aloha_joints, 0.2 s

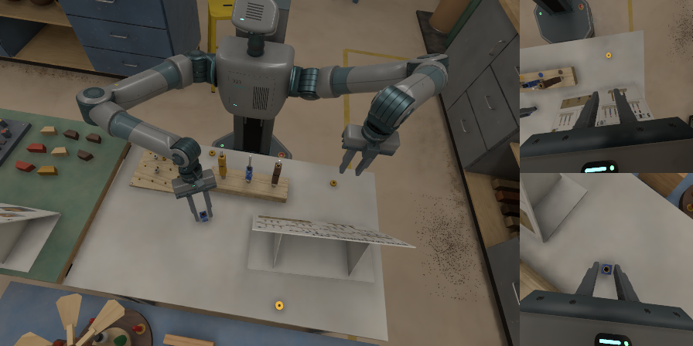R joints 105 32 -94 107 -94 73 47, 650 -76 855, 34 19 -92, 50 -87 0, 36. L joints 148 48 -121 92 -54 103 39, 524 359 1085, 0 0 -100, -1 100 0, 36. Torso joints 484. Base. Camera 998 110 1756, -52 -2 -85, -15 99 7
[2.576, 0.832, -2.120, 1.613, -0.937, 1.802, 0.679, 0.28, 1.824, 0.567, -1.649, 1.875, -1.643, 1.282, 0.816, 0.28, 0.484, 0.000, 0.000, 0.000]

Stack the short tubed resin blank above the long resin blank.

[2.576, 0.832, -2.120, 1.613, -0.937, 1.802, 0.679, 0.28, 1.824, 0.566, -1.649, 1.872, -1.642, 1.283, 0.814, 0.00, 0.484, 0.000, 0.000, 0.000]
